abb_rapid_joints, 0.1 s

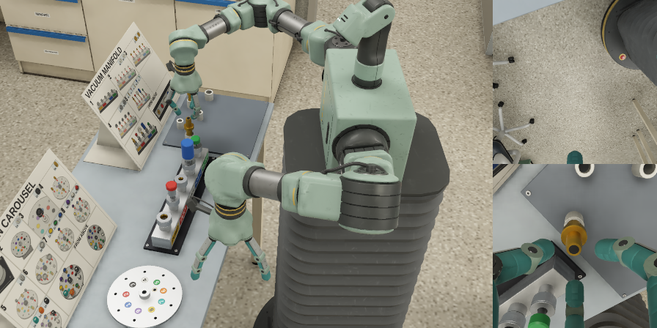R joints 82 60 -89 100 -127 102 1, 478 -364 983, 0 0 -100, -99 -13 0, 41, tips 0 -29 147, 25 14 147, -25 14 147. L joints -9 126 10 130 -84 80 -72, 326 359 1162, 0 0 -100, 0 -100 0, 142, tips 0 82 147, 71 -41 147, -71 -41 147. Torso joints 454. Base. Camera 298 1178 2190, 0 -73 -68, -100 -1 1
T_ROB_R: MoveAbsJ [81.8,60.4,-89.1,100.3,-126.7,101.9,0.8], vmax, fine, tool0;
T_ROB_R: g_MoveTo 41.4;
T_ROB_R: Set_thumb [0.0,-28.9,146.8];
T_ROB_R: Set_index [24.8,14.1,146.6];
T_ROB_R: Set_middle [-24.9,14.3,146.9];
T_ROB_L: MoveAbsJ [-9.0,126.3,10.3,129.6,-84.0,79.7,-72.4], vmax, fine, tool0;
T_ROB_L: g_MoveTo 142.1;
T_ROB_L: Set_thumb [0.0,82.0,146.6];
T_ROB_L: Set_index [71.1,-41.1,146.5];
T_ROB_L: Set_middle [-71.1,-41.0,146.5];
Set_torso [454.1];
Set_base [0.0,0.0,0.0];

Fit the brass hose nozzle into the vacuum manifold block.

T_ROB_R: MoveAbsJ [79.7,60.0,-89.1,99.4,-127.0,99.7,1.5], vmax, fine, tool0;
T_ROB_R: g_MoveTo 41.3;
T_ROB_R: Set_thumb [0.0,-28.6,146.4];
T_ROB_R: Set_index [24.9,14.1,146.6];
T_ROB_R: Set_middle [-24.7,14.0,146.6];
T_ROB_L: MoveAbsJ [-9.1,126.3,10.4,129.6,-84.0,79.7,-72.4], vmax, fine, tool0;
Set_base [0.1,0.1,0.0];
